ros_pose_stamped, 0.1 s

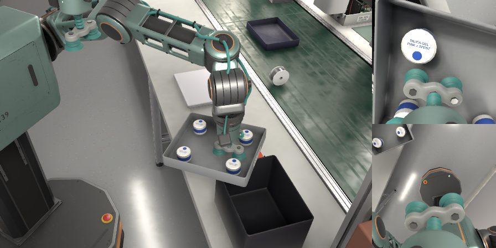R 457 -35 496, 0 0 -100, 0 -100 0, 40. L 702 110 195, 9 2 -100, -99 -9 -9, 0. Camera 909 -460 830, -36 64 -67, 87 49 0
right_pose: {position: {x: 0.4574, y: -0.0350, z: 0.4959}, orientation: {x: 1.000, y: 0.000, z: 0.000, w: 0.000}}
right_gripper: {position: 0.0400}
left_pose: {position: {x: 0.7024, y: 0.1098, z: 0.1946}, orientation: {x: -0.737, y: 0.674, z: -0.027, w: 0.036}}
left_gripper: {position: 0.0000}

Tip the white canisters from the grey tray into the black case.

right_pose: {position: {x: 0.4571, y: -0.0350, z: 0.4960}, orientation: {x: 1.000, y: 0.000, z: 0.000, w: 0.000}}
left_pose: {position: {x: 0.7137, y: 0.0875, z: 0.1906}, orientation: {x: -0.707, y: 0.705, z: -0.041, w: 0.044}}
